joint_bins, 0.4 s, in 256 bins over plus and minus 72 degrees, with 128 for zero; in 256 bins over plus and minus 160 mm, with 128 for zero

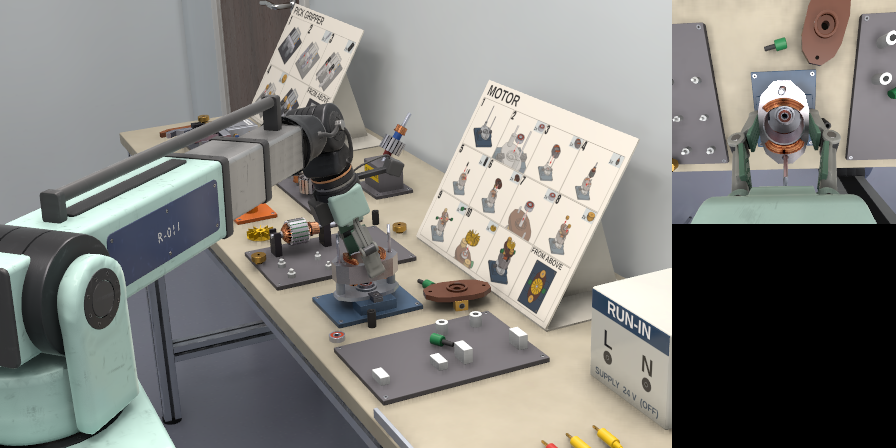R joints -44 87 97 97 -12 -74 -134, 590 451 68, 30 0 -95, -1 -100 0, 58. Torso joints 640. Base. Camera -27 -997 729, 34 87 -36, 92 -39 -6

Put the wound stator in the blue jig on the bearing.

128 128 128 128 128 128 128 193 128 128 128 128
